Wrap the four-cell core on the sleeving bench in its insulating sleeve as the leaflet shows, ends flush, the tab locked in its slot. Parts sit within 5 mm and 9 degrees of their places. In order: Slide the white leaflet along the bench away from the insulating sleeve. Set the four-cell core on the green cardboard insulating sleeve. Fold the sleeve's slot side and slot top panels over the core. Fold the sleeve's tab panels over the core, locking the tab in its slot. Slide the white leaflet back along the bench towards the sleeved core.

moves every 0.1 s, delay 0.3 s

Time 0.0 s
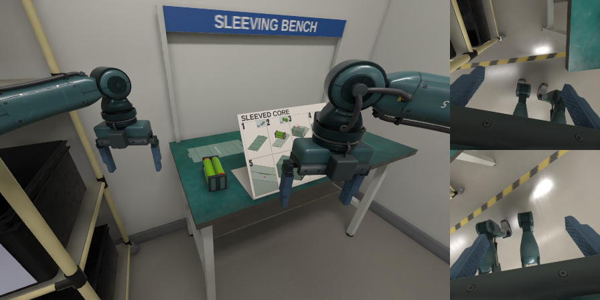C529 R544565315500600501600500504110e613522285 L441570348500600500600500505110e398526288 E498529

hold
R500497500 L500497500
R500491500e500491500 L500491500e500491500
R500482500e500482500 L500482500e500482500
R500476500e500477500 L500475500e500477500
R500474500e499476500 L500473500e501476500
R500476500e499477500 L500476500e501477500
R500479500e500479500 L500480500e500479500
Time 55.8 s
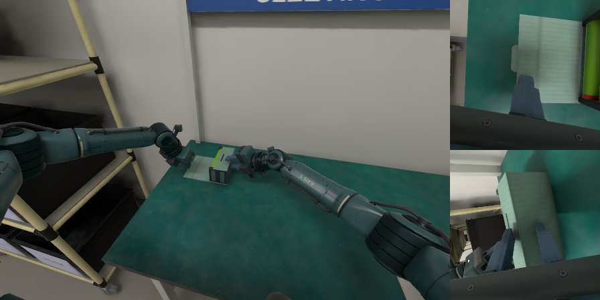C536 R506612384434550557552584487032e575575287 L463622388523589538593491465000e405549311 E515536

L505488499496497487500
L505482499499499495500
L507482498501500503500
L511482497502500509500
L513482497503500512500e511483509
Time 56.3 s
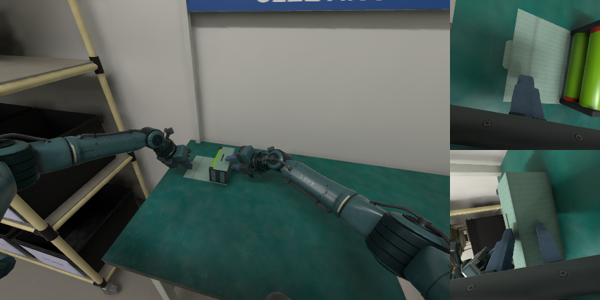C536 R506612384434550557552584487032e575575287 L466619387541584535591467474000e402552309 E515536

L515484497503500514500e515481511
L516485496504500515500
L517488495504500516500
L517489496504500515500
L517493497503500512500
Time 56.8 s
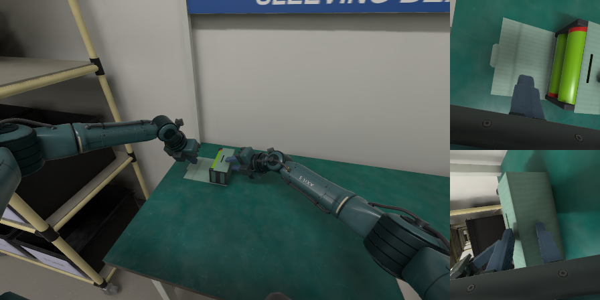C536 R506613384434549557552584487032e575575287 L473611385522589539595489472000e408544313 E515536

L516495497502500507500
L515498496500500503500
L514500496
L508500498
hold
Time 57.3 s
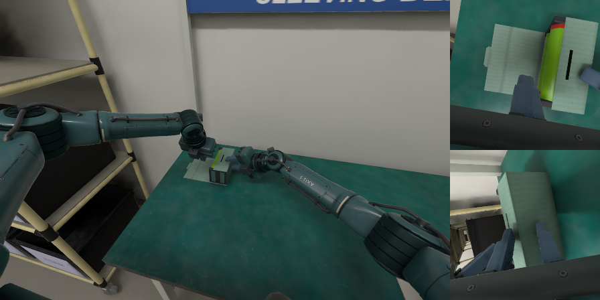C536 R506613384434550557552584487032e575575287 L482607383506590543596507472000e418541318 E515536

L500500500
hold
L499501501
L495502502500502500500
L488504504500505500500
L478508506500509500500
L470511508499512500500e478502491
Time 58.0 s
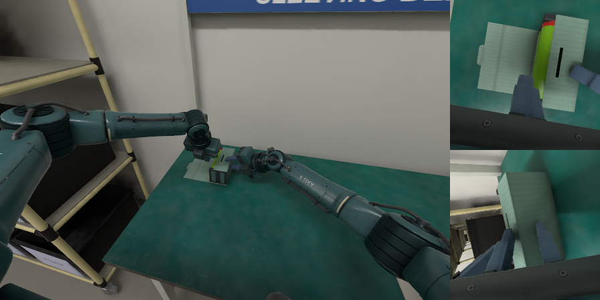C536 R506613384434550557552584487032e575575287 L484607382506590543596507472000e419541319 E515536

L464515510499514500500
L462518511499513500500
L465522510499509499500
L471525508499506499500
L480525505500503500500
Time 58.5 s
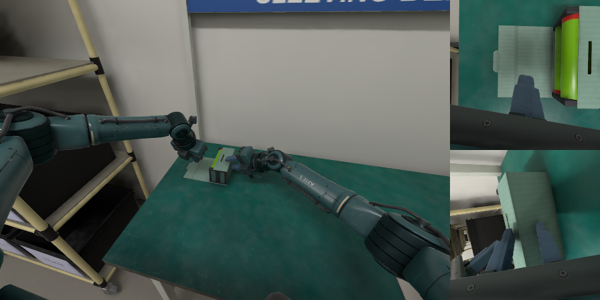C536 R506613384434549557552584487032e575575287 L469613386514591540588507454000e409544314 E515536

L487522503
L494515502
L498509501
L501506500
L502505499
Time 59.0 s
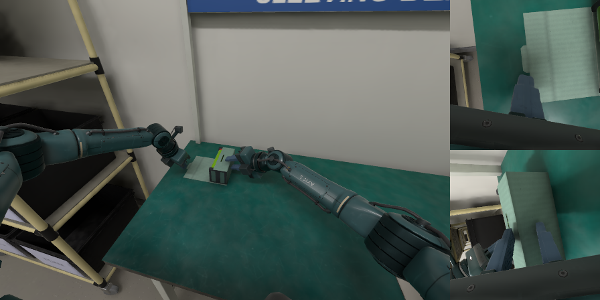C536 R506613384434550557552584487032e575575286 L457625389517591538585506447000e406550312 E515536

L503504499
L503503499
L505502499
L507502499
L506502499
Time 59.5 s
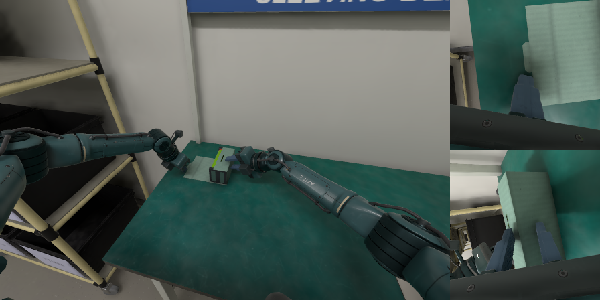C536 R506613385434550557552584487032e575575287 L458627389517591539585506448000e407550312 E515536

hold
L502501500
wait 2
L503501499e502497502
L504501499
hold
